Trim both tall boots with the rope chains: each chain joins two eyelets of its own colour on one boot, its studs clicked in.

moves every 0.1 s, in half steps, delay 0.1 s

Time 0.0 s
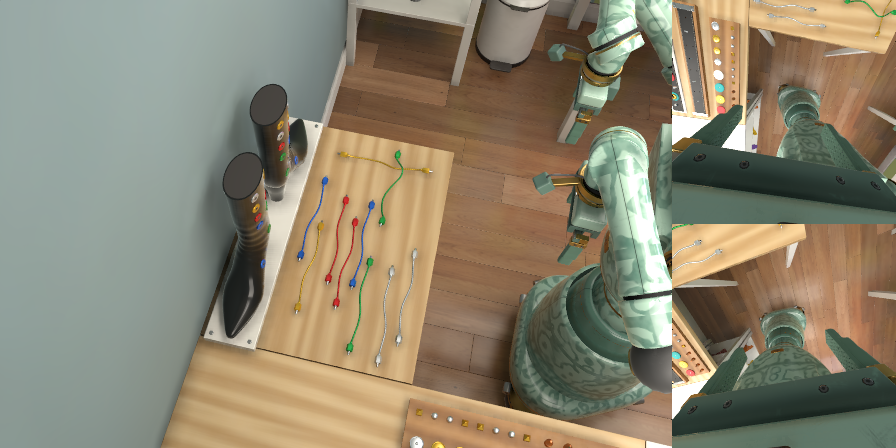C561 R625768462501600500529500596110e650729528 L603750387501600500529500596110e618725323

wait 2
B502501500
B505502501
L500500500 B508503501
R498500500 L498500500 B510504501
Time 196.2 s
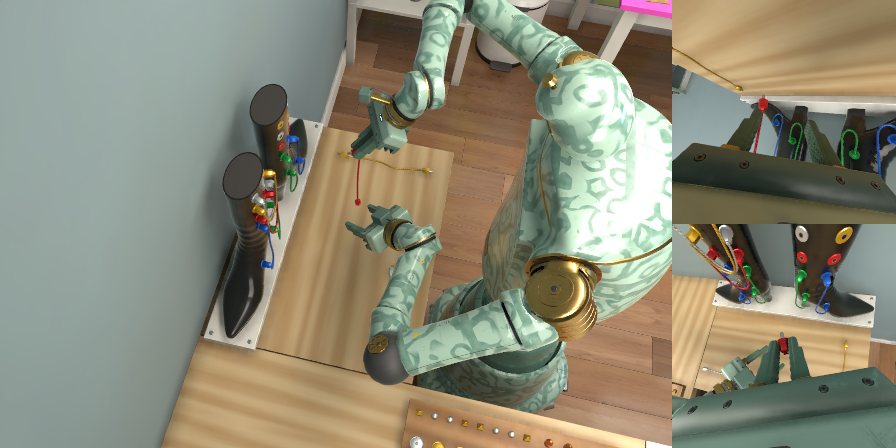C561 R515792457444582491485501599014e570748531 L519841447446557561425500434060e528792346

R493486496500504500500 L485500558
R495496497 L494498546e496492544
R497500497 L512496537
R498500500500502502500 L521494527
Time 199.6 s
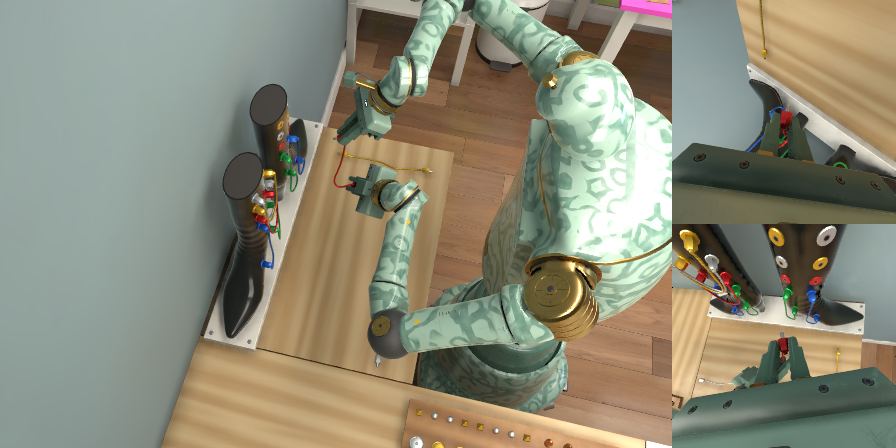C561 R507791465443582492488501599014e572749533 L513831461451565559478556420012e531798358

R476512536502500502500 L472458486538438439500
R478512536 L472458486536436440500
R478510536 L472458486536434440500
R476510536 L474460486533434442500
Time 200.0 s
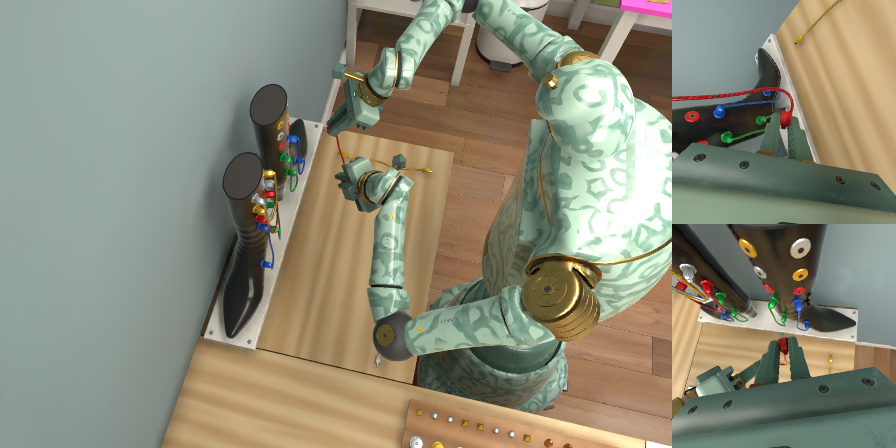C561 R501794473442581492488501599014e575753535 L507821458456571555543571444012e533802358

R476510536 L474460486533432444500
R476510536 L474458486531430443500
R476512534 L474458486530430445500
R476512534500498502500 L474456488530428445500
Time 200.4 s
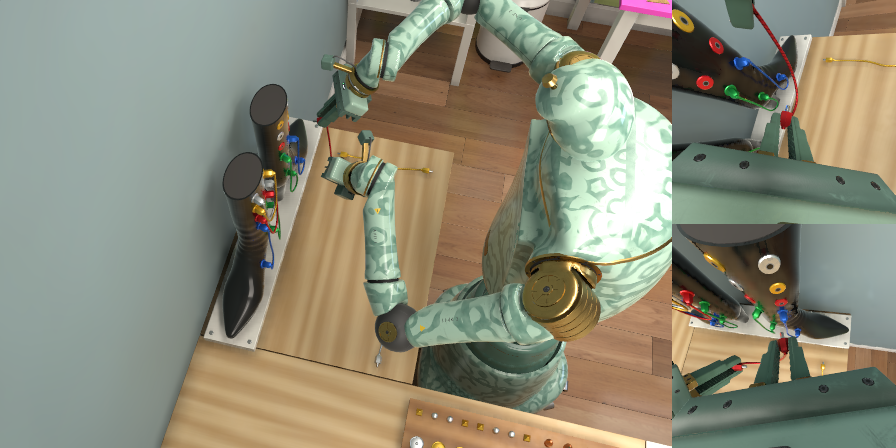C561 R495796482442581492488501599014e578756537 L500811455461577551590544503012e535803364

R478510534 L476458489528430449500
R479508532 L478460489523434452500
R482506525 L483468492518446463500
R488504518 L489478494514462474500
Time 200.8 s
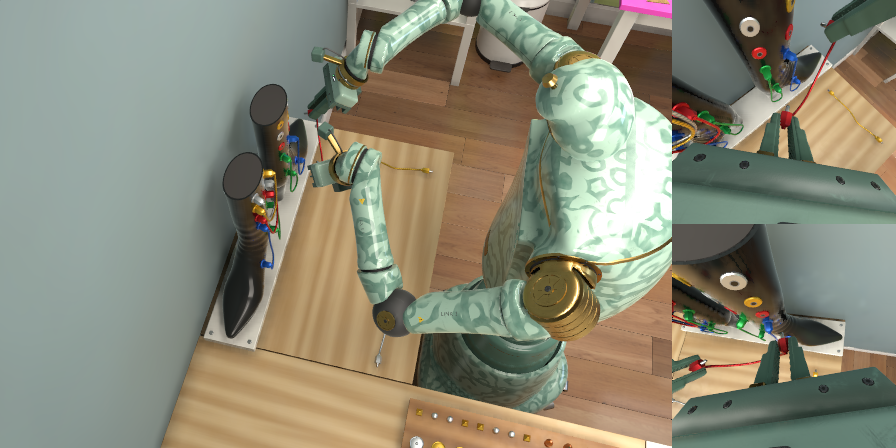C561 R490798488442581492487501599014e579758538 L496804453465581547587510548012e533800369

R496502509 L495488495507480487500
R500500502 L498494498
L500498500500498498500
hold
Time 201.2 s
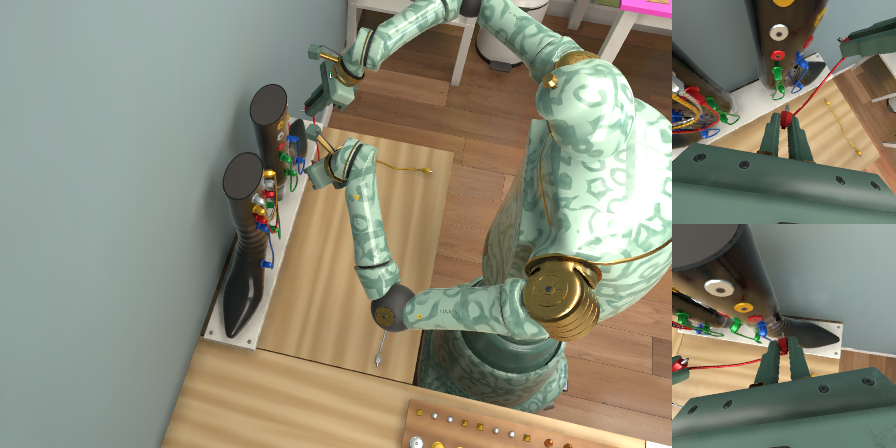C561 R489799490441581492487501599014e579758538 L494802452466582546581500559012e532799371

hold
hold
hold
hold
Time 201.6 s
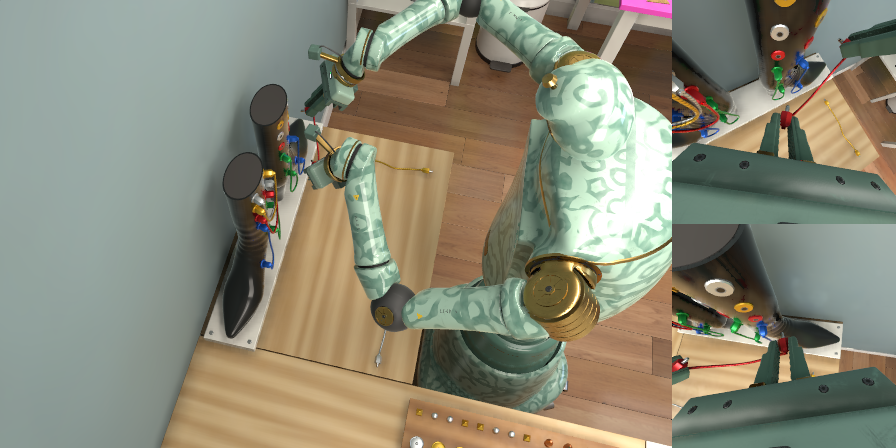C561 R489799490441581492487501599014e579758538 L494802452466582546580499559012e532798371

L502500498
hold
hold
hold
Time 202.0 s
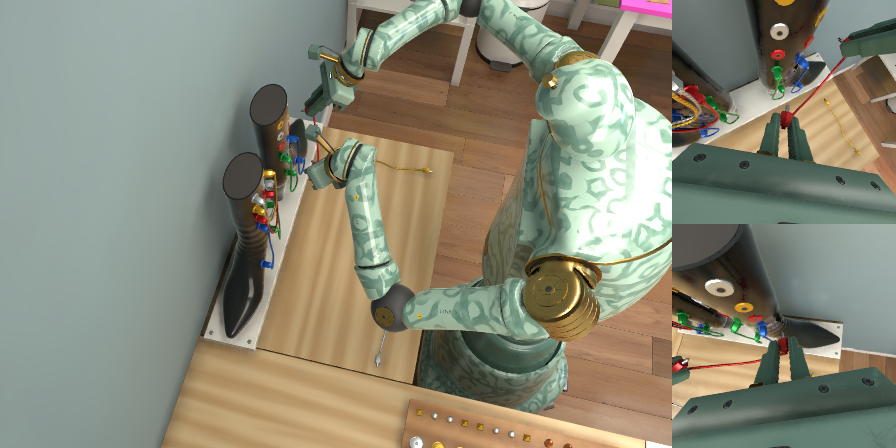C561 R489799490441581492487501599014e579758538 L495802452466582546581499559012e532799371

hold
hold
hold
hold
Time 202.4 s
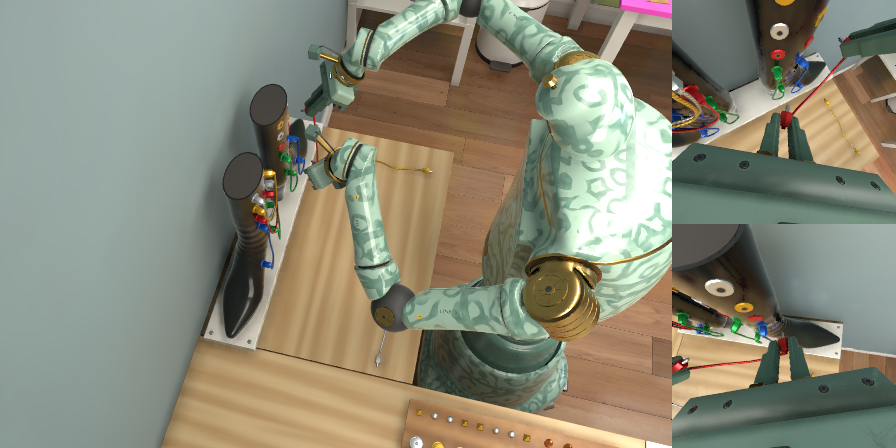C561 R489799490441581492487501599014e579758538 L495802452466582546581499559012e532799371

R495500487
R488504471
R481506457
R478506452
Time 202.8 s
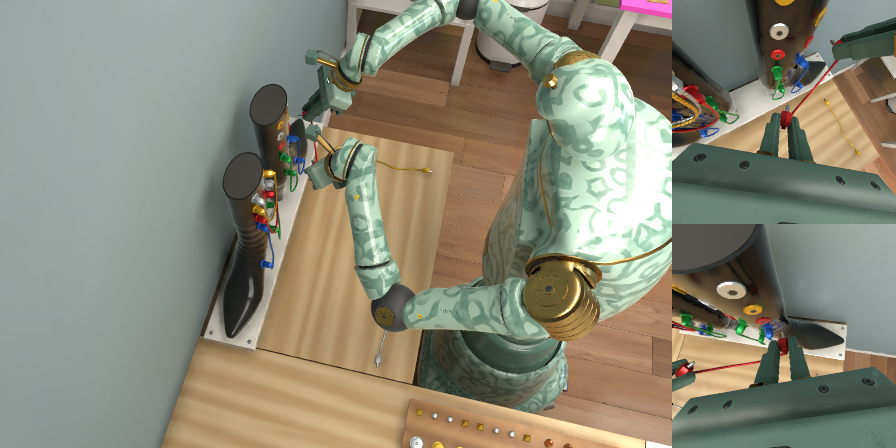C561 R487800486442581492487501599014e576759536 L495802452466582546580500559012e532799371

R477502466
R479500485
R484498497
R490498500
